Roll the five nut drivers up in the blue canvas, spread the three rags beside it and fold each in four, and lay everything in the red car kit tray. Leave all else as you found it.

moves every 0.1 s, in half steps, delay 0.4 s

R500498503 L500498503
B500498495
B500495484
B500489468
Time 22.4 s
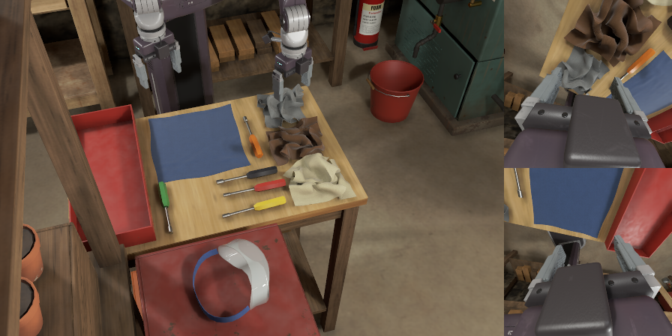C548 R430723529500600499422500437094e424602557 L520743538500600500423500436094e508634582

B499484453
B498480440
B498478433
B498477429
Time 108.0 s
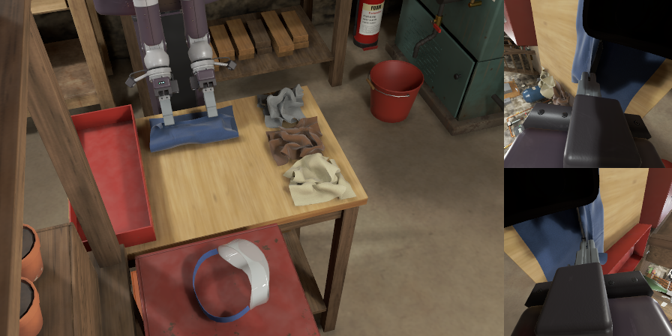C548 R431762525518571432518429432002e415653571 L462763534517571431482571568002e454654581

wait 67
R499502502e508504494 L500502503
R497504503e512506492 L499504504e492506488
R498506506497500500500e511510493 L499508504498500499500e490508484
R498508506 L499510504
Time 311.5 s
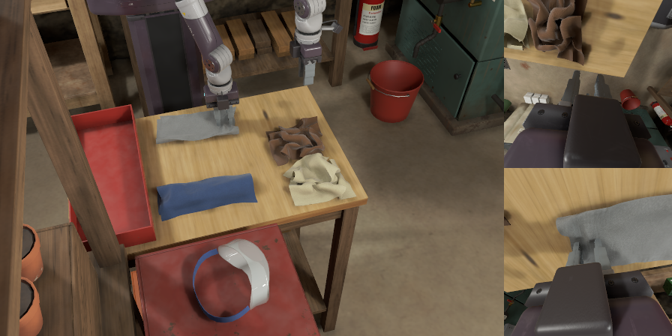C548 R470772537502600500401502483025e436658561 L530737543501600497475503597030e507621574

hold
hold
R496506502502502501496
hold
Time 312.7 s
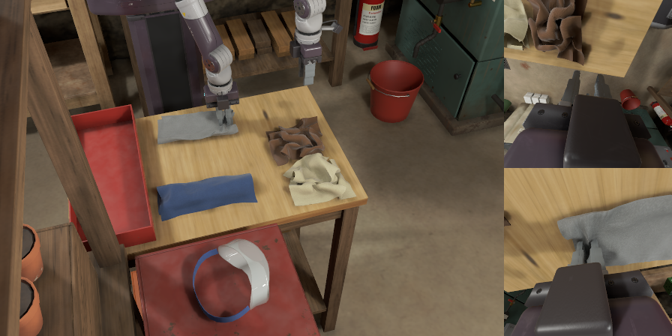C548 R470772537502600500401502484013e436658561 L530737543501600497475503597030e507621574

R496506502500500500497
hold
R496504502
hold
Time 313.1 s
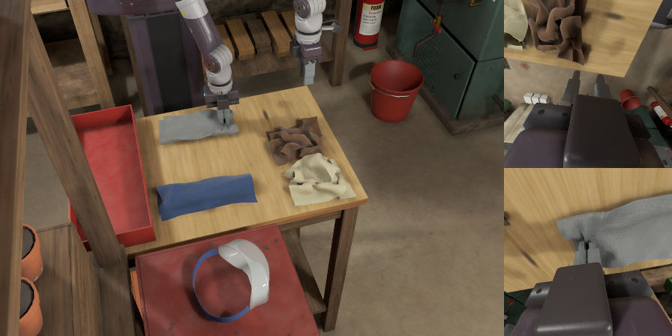C548 R470772537501600500401501484006e436658561 L530737543501600497475503597030e507621574

R496504502502500501497
R496506502
hold
hold
R496504502500500500510
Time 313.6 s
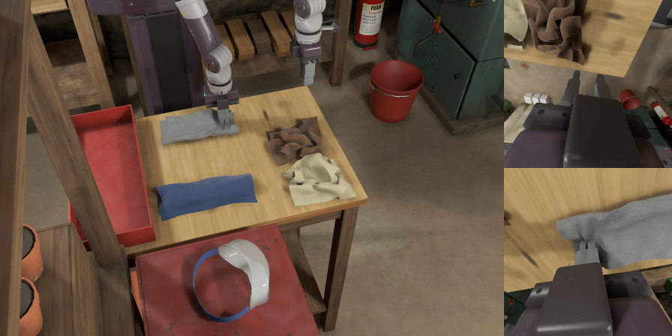C548 R470772537502600500401502484002e436658561 L530737543501600497475503597030e507621574

R496502502500500500507
hold
hold
hold
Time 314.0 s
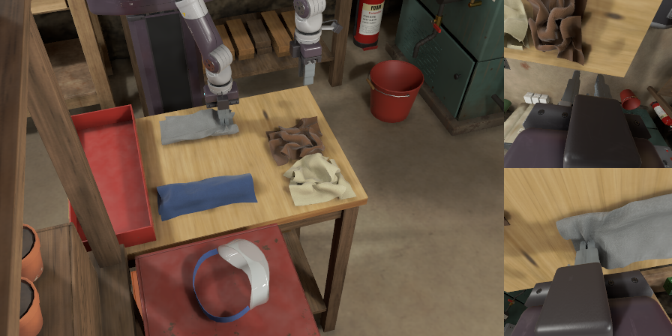C548 R470772537502600500401502484004e436658561 L530737543501600497475503597030e507621574

hold
hold
hold
R496502502500500500508
hold
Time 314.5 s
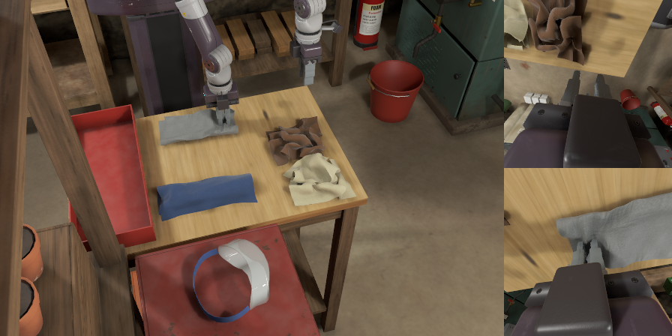C548 R470772537502600500401502484012e436658561 L530737543501600497475503597030e507621574

hold
hold
R499502502502500501508
hold
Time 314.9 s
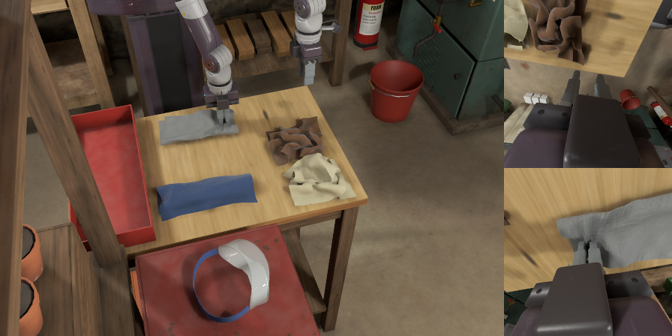C548 R470772537502600500401502484009e436658561 L530737543501600497475503597030e507621574

R497502500500500500500
hold
R496500502500500500508
hold
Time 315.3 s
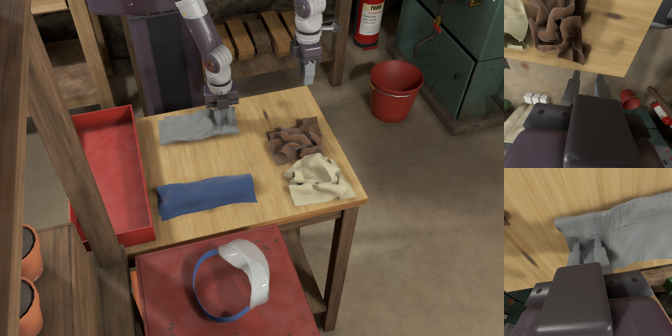C548 R470772537502600501401502484023e436658561 L530737543501600497475503597030e507621574

R499502502
hold
R497502500500500500508
hold
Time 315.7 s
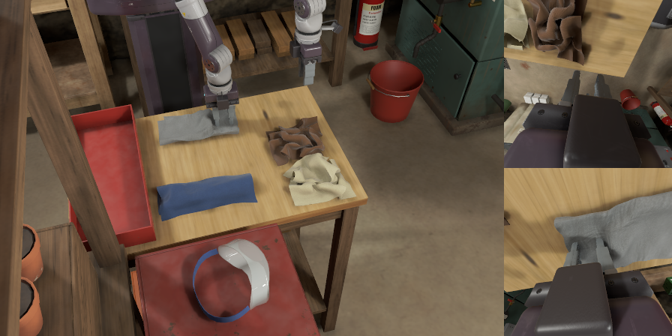C548 R470772537502600501401502484031e436658561 L530737543501600497475503597030e507621574

R497500500
hold
hold
hold
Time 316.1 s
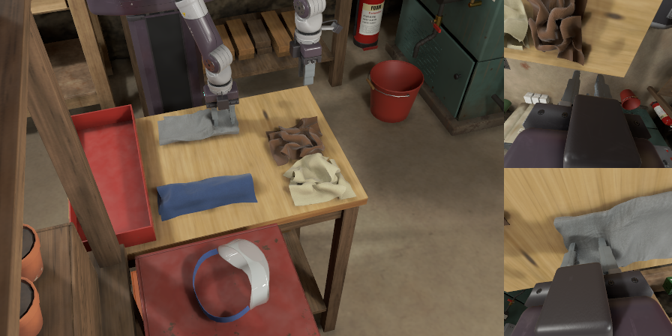C548 R470772537502600501401502484039e436658561 L530737543501600497475503597030e507621574

R497490503
R497478503500500500503
R497474500
R494474500500500500506
R487482500
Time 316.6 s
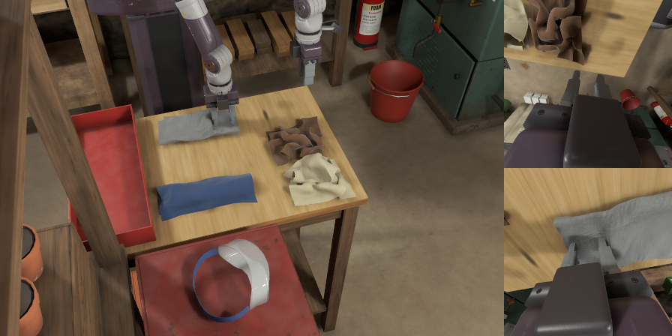C548 R470772537501600501401502484039e436658561 L530737543501600497475503597030e507621574

R476488498500500500504
R459494496500502500500
R445494493498502499505
R437494494
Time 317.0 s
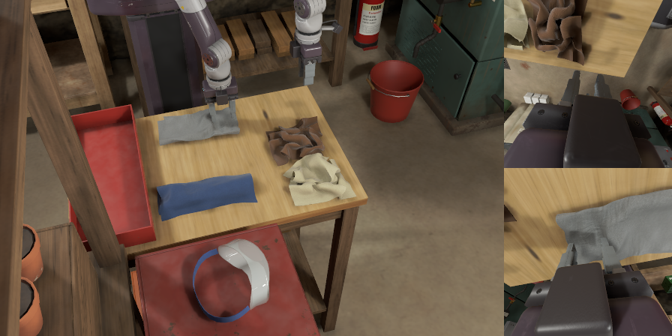C548 R469767537502600501401502484047e436654561 L530737543501600497475503597030e507621574

R437494494499502502504
R447496495
R460498495
R477498499500500500500
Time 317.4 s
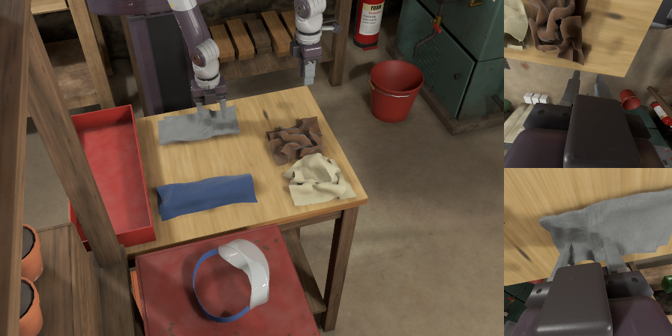C548 R460766536502600500401502485056e432649559 L530737543501600497475503597030e507621574

R492498501
hold
hold
R513502498500500500507
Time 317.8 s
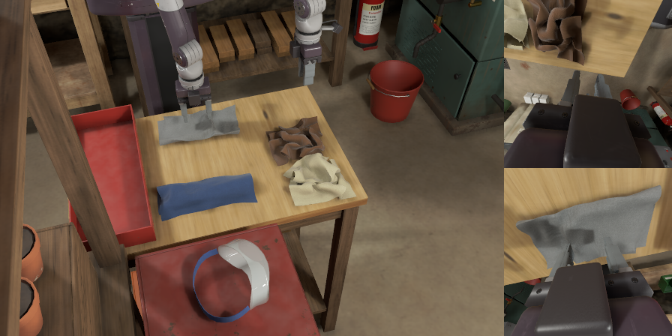C548 R450765535502600500401502486060e427646556 L530737543501600497475503597030e507621574

R525506492500500500514
R531510492
R528512495
R520516501
R510518503
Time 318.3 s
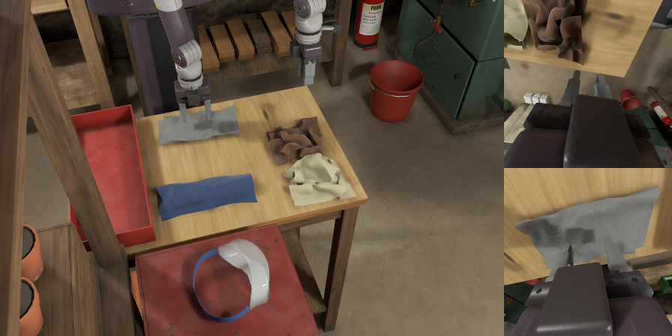C548 R451766534502600500401502486067e427646556 L530737543501600497475503597030e507621574

R504510501
R499502502
hold
hold
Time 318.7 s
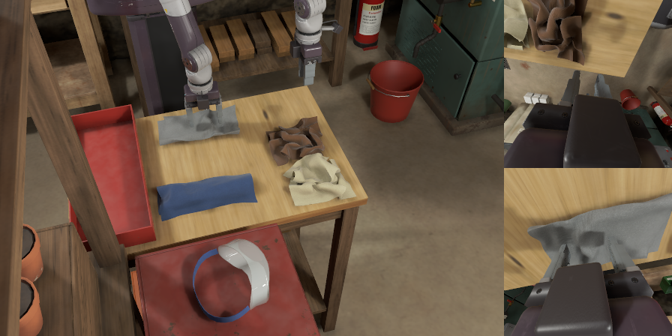C548 R457769533501600500401501485074e430651556 L530737543501600497475503597030e507621574

R499504502
R499510502
hold
hold
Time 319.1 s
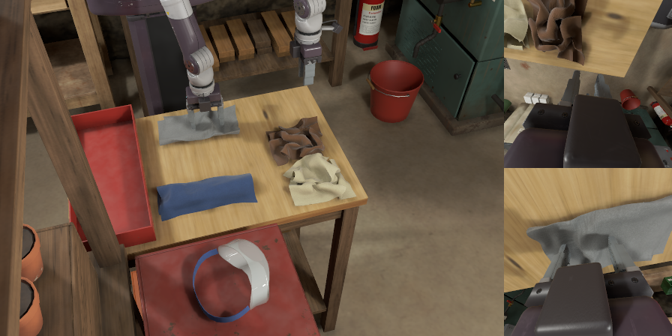C548 R458770533502600500401502485074e430653557 L530737543501600497475503597030e507621574

R497498500
hold
hold
R499500502
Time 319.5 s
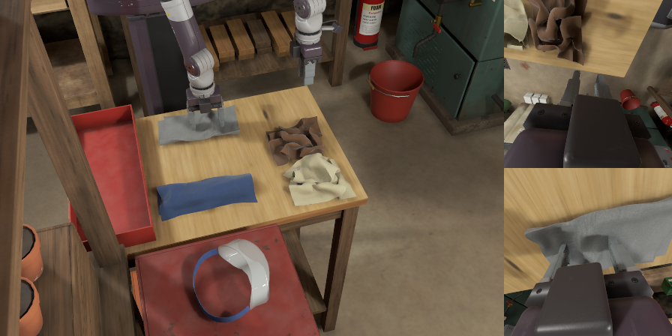C548 R458772533502600500401502486074e431654556 L530737543501600497475503597030e507621574

R499502502
R499502502
R499504502
hold
R499502502
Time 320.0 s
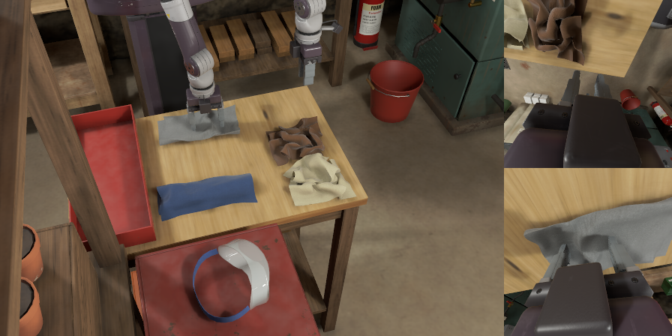C548 R458772533502600500401502486074e431654556 L530737543501600497475503597030e507621574

hold
hold
hold
R499502502500500500500
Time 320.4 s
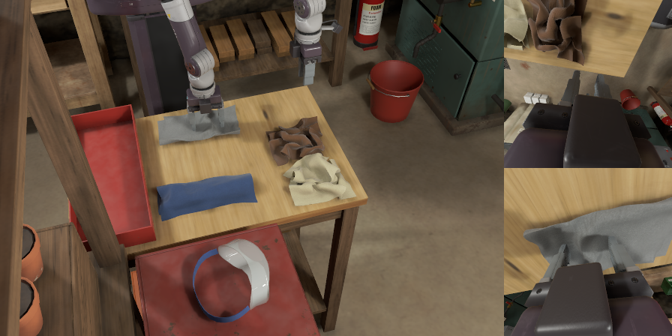C548 R458772533501600500401501486074e431654556 L530737543501600497475503597030e507621574

hold
hold
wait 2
R497502503500500500503
R495502506500498500500
